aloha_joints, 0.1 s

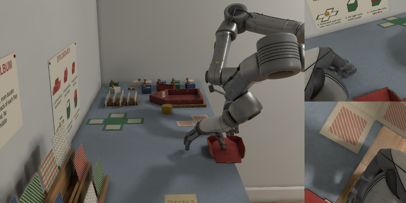R joints 96 56 -115 114 -86 48 -18, 480 -123 -7, 1 66 -75, -2 -75 -66, 0, tips 22 47 87, 19 51 134, 7 47 80, -11 43 72. L joints 93 48 -102 116 -151 48 -53, 590 26 23, 10 -42 -90, -99 2 -12, 104, tips 8 15 131, 25 -110 136, 7 -112 135, -11 -112 131. Torso joints 623. Base. Camera 736 1537 591, 2 -97 -26, -100 -2 -3
[1.623, 0.843, -1.788, 2.030, -2.633, 0.840, -0.922, 1.00, 0.008, 0.015, 0.131, 0.025, -0.110, 0.136, 0.007, -0.112, 0.135, -0.011, -0.112, 0.131, 1.682, 0.981, -2.008, 1.982, -1.509, 0.844, -0.318, 0.00, 0.022, 0.047, 0.087, 0.019, 0.051, 0.134, 0.007, 0.047, 0.080, -0.011, 0.043, 0.072, 0.623, 0.000, 0.000, 0.000]

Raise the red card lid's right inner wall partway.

[1.602, 0.841, -1.781, 2.040, -2.674, 0.862, -0.908, 1.00, 0.008, 0.015, 0.130, 0.025, -0.111, 0.136, 0.007, -0.113, 0.135, -0.011, -0.113, 0.131, 1.693, 0.941, -2.011, 1.969, -1.504, 0.839, -0.290, 0.00, 0.023, 0.048, 0.087, 0.019, 0.052, 0.135, 0.007, 0.047, 0.080, -0.011, 0.043, 0.072, 0.623, 0.000, 0.000, 0.000]
